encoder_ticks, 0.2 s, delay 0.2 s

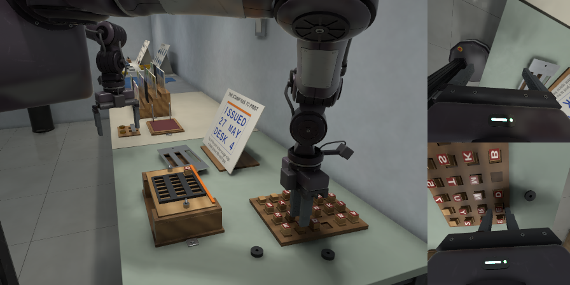R joints 85 63 -116 95 -60 -5 149, 436 -355 809, 0 0 -100, -45 -89 0, 28. L joints 89 69 -109 129 -75 -13 51, 330 256 891, 0 0 -100, 99 -13 0, 110. Torso joints 760. Base. Camera -87 -661 1203, 63 69 -36, 74 -67 -1
3014,2764,730,3133,1370,1988,3738,28,3064,2832,806,3520,1200,1903,2633,110,760,0,0,2048

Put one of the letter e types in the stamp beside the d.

3009,2740,695,3110,1410,1994,3740,28,3065,2832,807,3522,1199,1903,2634,110,759,0,0,2048
